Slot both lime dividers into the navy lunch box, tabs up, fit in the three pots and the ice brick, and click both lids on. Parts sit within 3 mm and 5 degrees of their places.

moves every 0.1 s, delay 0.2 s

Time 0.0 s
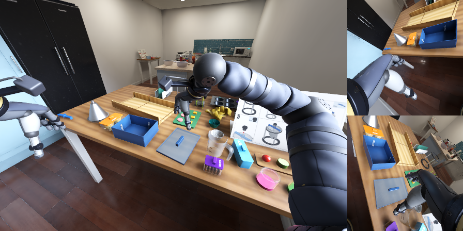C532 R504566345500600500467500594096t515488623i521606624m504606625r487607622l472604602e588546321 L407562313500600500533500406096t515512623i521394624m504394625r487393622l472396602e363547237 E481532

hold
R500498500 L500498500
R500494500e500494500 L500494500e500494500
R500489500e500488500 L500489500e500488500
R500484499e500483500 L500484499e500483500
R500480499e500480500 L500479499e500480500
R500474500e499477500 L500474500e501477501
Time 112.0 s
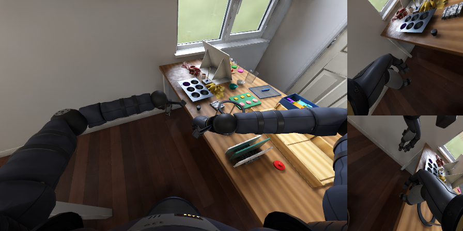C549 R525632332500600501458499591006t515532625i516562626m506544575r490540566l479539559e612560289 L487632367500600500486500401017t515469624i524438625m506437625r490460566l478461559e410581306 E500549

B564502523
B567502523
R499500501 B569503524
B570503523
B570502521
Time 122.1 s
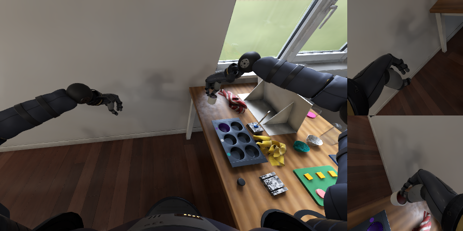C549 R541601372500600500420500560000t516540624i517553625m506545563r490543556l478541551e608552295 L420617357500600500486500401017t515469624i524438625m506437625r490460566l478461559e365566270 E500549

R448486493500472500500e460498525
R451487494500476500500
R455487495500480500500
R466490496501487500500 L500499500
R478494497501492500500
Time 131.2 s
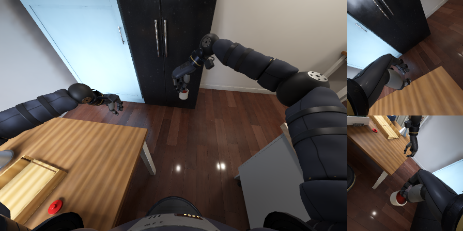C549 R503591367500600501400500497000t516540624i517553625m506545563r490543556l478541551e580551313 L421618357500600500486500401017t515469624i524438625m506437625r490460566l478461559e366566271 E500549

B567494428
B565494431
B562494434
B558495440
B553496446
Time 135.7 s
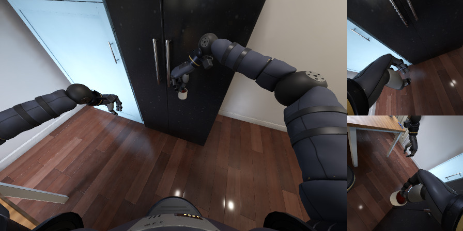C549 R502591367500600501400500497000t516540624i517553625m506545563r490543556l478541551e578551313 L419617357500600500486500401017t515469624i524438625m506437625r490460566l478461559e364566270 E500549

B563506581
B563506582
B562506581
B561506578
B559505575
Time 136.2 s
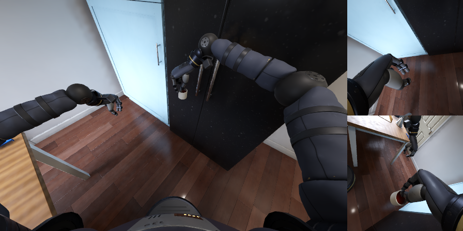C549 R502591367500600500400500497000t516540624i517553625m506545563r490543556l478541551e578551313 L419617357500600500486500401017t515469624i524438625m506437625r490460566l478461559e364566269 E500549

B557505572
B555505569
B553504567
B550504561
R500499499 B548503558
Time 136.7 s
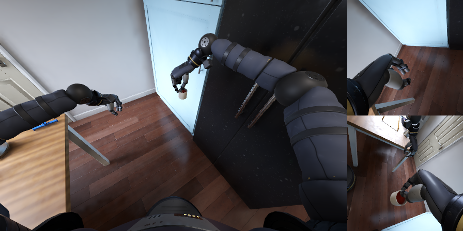C549 R502591367500600500400500497000t516540624i517553625m506545563r490543556l478541551e578551313 L419618357500600500486500401017t515469624i524438625m506437625r490460566l478461559e365566269 E500549

B545503554
R501499499 B542502550
B538502546
L501499499 B534502541
B531501537
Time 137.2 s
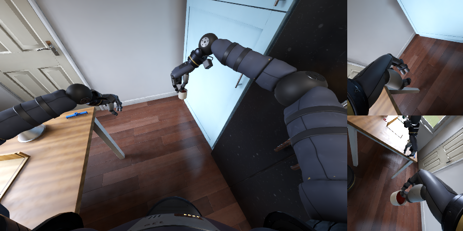C549 R502591367500600500400500497000t516540624i517553625m506545563r490543556l478541551e578551313 L420618357500600500486500401017t515469624i524438625m506437625r490460566l478461559e365566269 E500549

R501499498 B528501530
B524501526
B519501521
L501499499 B515500516
L501499499 B511500512
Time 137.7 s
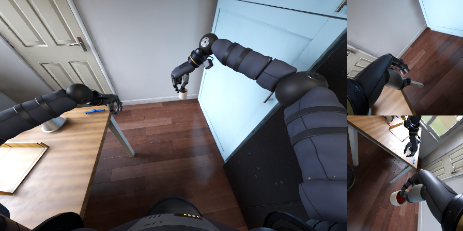C549 R502591367500600500400500497000t516540624i517553625m506545563r490543556l478541551e579551312 L420618357500600500486500401017t515469624i524438625m506437625r490460566l478461559e365566269 E500549

B507500509
R501499499 L501499499
hold
hold
hold
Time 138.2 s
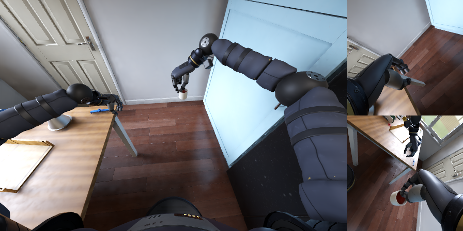C549 R502591367500600500400500497000t516540624i517553625m506545563r490543556l478541551e579551312 L420618357500600500486500401017t515469624i524438625m506437625r490460566l478461559e365566270 E500549

hold
hold
hold
hold
hold
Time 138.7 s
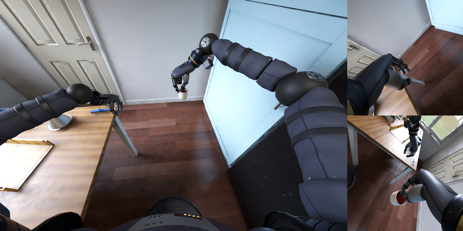C549 R502591367500600501400500497000t516540624i517553625m506545563r490543556l478541551e579551313 L420618357500600500486500401017t515469624i524438625m506437625r490460566l478461559e365566270 E500549

B501500500
B504500500
B510500500
B516500499
B522500498
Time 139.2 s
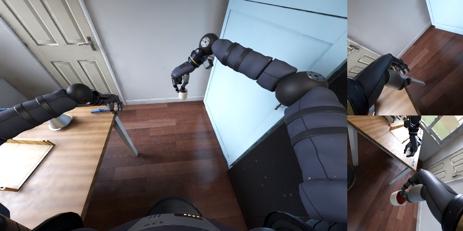C549 R502591368500600501400500497000t516540624i517553625m506545563r490543556l478541551e578551313 L420617357500600500486500401017t515469624i524438625m506437625r490460566l478461559e365566271 E500549

B527500497
B532500496
B537499496
B542499497
B547499499
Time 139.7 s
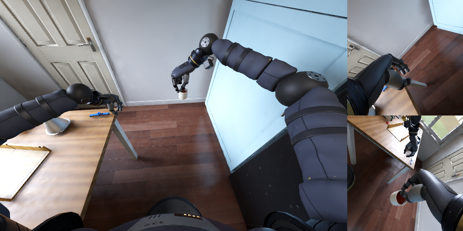C549 R502591367500600501400500497000t516540624i517553625m506545563r490543556l478541551e579551313 L420617357500600500486500401017t515469624i524438625m506437625r490460566l478461559e365566270 E500549

B551499501
B555499501
B559500502
B562500503
B564500502
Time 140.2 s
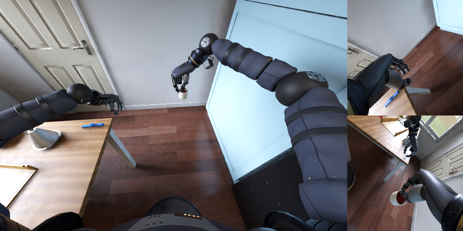C549 R502591367500600501400500497000t516540624i517553625m506545563r490543556l478541551e579551313 L420617357500600500486500401017t515469624i524438625m506437625r490460566l478461559e365566270 E500549

B566499502
B569500503
B571500504
B571500504
B572500503
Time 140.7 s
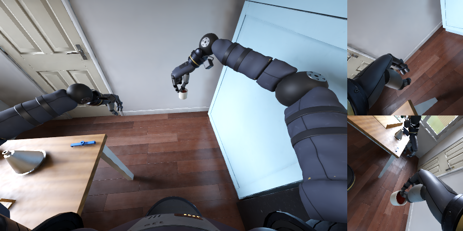C549 R502591367500600501400500497000t516540624i517553625m506545563r490543556l478541551e578551313 L420617357500600500486500401017t515469624i524438625m506437625r490460566l478461559e365566270 E500549

B572500503
B572500503
B571500503
B570500503
B568500503
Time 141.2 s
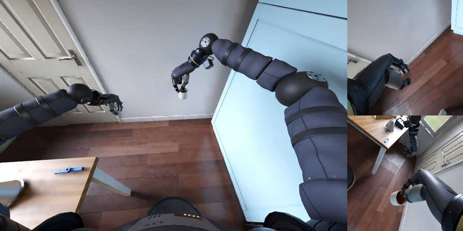C549 R502591367500600501400500497000t516540624i517553625m506545563r490543556l478541551e579551313 L420617357500600500486500401017t515469624i524438625m506437625r490460566l478461559e365566270 E500549

B565500503
B563500503
Rt504511496i501491496 B560500503
B557500503
B554500502
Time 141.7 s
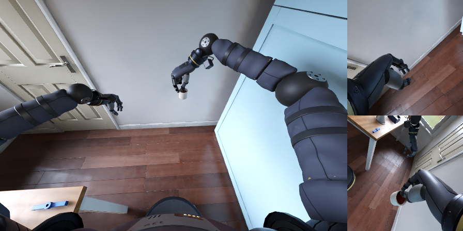C549 R502591367500600500400500497000t516540624i517553625m506545563r490543556l478541551e579551313 L420618357500600500486500401017t515469624i524438625m506437625r490460566l478461559e365566270 E500549

B550500502
B545500502
B540500502
B535500501
B530500501
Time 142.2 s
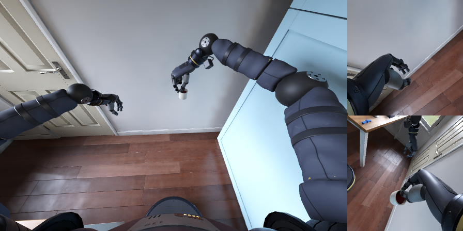C549 R502591367500600500400500497000t517540624i517553625m506545563r490543556l478541551e579551312 L420618357500600500486500401017t515469624i524438625m506437625r490460566l478461559e365566269 E500549

B525500501
Rt502511497i501490497 B520500501
B514500500
B508500500
hold
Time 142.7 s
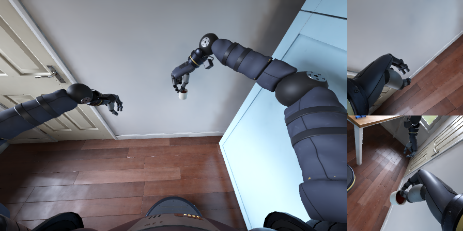C549 R502591367500600500400500497000t517541624i517553625m506545563r490543556l478541551e579551312 L420618357500600500486500401017t515469624i524438625m506437625r490460566l478461559e365566270 E500549

hold
hold
hold
hold
hold
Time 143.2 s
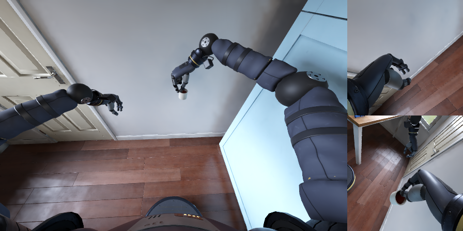C549 R502591367500600501400500497000t516541624i516553626m507545563r490543556l478541551e578551313 L420617357500600500486500401017t515469624i524438625m506437625r490460566l478461559e365566271 E500549

hold
hold
hold
B503500504
B507500510
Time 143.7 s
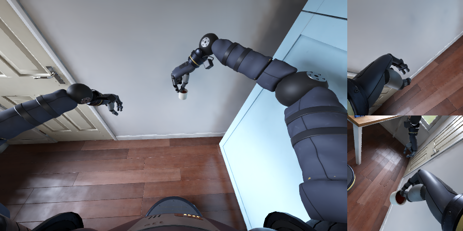C549 R502591367500600501400500497000t516541624i516553626m507545563r490543556l478541551e579551313 L420617357500600500486500401017t515469624i524438625m506437625r490460566l478461559e365566270 E500549

Rt501511496 B513500517
B517500523
R498501502 L499501501 B522501529
B526501535
L498500500 B530501539
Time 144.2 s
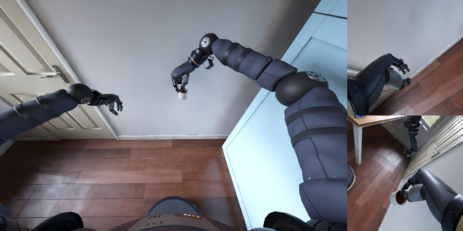C549 R502591368500600501400500497000t516541624i516553626m507545563r490543556l478541551e578551313 L420617357500600500486500401017t515469624i524438625m506437625r490460566l478461559e365566271 E500549

B534501544
B538502551
R499500501 B542502556
B546503560
L499501500 B549503564
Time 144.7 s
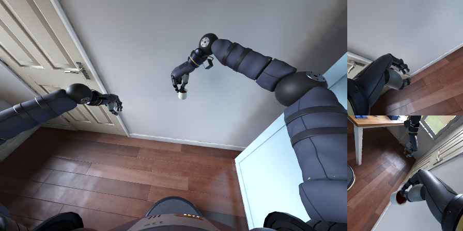C549 R502591368500600501400500497000t516541624i516553626m507545563r490543556l478541551e578551313 L420617357500600500486500401017t515469624i524438625m506437625r490460566l478461559e364566270 E500549

B552503568
B554504571
L499500500 B557504576
R498500500 B559504578
B561505579
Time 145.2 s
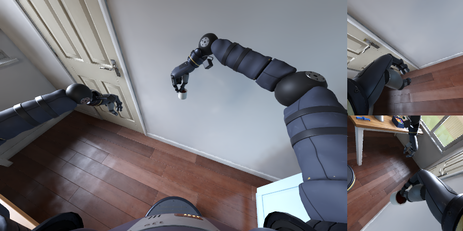C549 R502591368500600501400500497000t516541624i516553626m507545563r490543556l478541551e578551313 L420617357500600500486500401017t515469624i524438625m506437625r490460566l478461559e365566270 E500549

B563505583
B564505583
L499500499 B564505583
B565506586
B565506586
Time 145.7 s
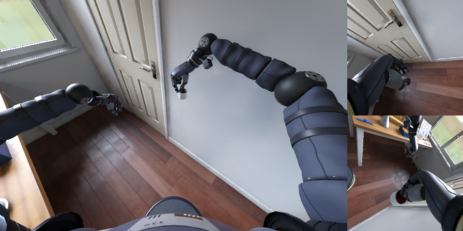C549 R502591368500600500400500497000t516541624i516553626m507545563r490543556l478541551e578551313 L419617357500600500486500401017t515469624i524438625m506437625r490460566l478461559e365566270 E500549

R498499499 B565506584
B564506582
B563506582
B562505580
B561505578
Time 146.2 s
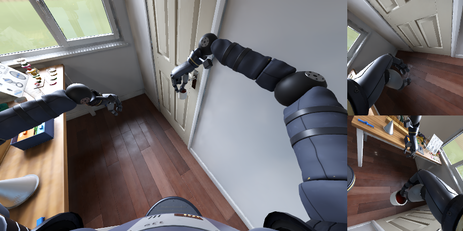C549 R502591367500600500400500497000t516541624i516553626m507545563r490543556l478541551e578551313 L419617357500600500486500401017t515469624i524438625m506437625r490460566l478461559e365566269 E500549

B559505577
B556505574
B554504569
B551504565
B548504562
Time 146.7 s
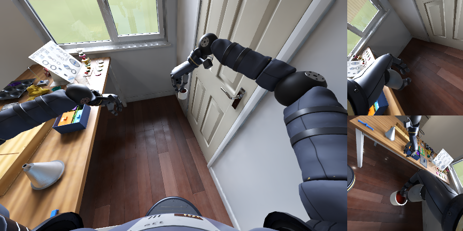C549 R502591367500600500400500497000t516541624i516553626m507545563r490543556l478541551e578551312 L419618357500600500486500401017t515469624i524438625m506437625r490460566l478461559e365566269 E500549

B545503557
R500499498 B542503550
B537503545
R501499499 L501499499 B533502540
L501499499 B529502533
